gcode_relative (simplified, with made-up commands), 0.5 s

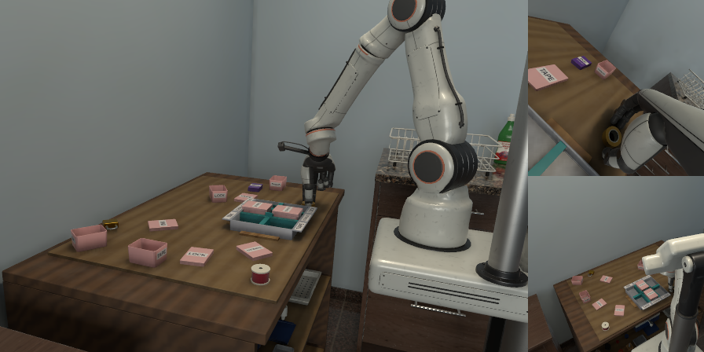R 427 -328 32, 0 0 -100, 19 -98 0, 54, tips 21 29 177, 33 104 178, 9 104 178, -14 57 94, -31 55 85. Base. Camera 153 1012 459, 30 -92 -25, -95 -32 4

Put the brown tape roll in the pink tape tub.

G91 G1 X0.0 Y0.0 Z0.0 A0.0 B0.0 C0.0 S36.1
M100 (thumb) 0.0 9.6 0.0
M100 (index) 0.0 -8.9 0.0
M100 (middle) 0.0 -9.8 0.0
